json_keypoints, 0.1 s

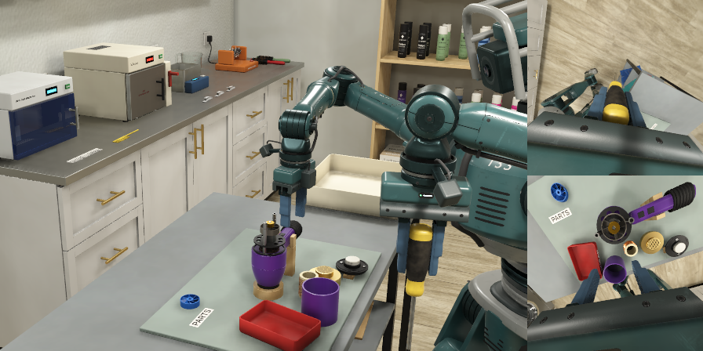R 383 -273 1047, 0 0 -100, -76 -65 0, 58. L 428 298 1215, 0 1 -100, 88 -47 0, 29. Base. Camera 890 998 1622, -31 -89 -33, -95 32 2
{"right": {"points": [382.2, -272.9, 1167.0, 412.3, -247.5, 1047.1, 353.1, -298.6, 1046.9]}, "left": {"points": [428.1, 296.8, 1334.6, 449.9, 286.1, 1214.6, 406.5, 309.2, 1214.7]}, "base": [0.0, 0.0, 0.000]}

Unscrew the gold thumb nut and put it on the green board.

{"right": {"points": [391.6, -288.6, 1171.0, 426.1, -277.0, 1051.1, 357.9, -300.9, 1050.9]}, "left": {"points": [428.1, 296.7, 1334.9, 437.4, 292.7, 1214.9, 418.9, 302.6, 1215.0]}}
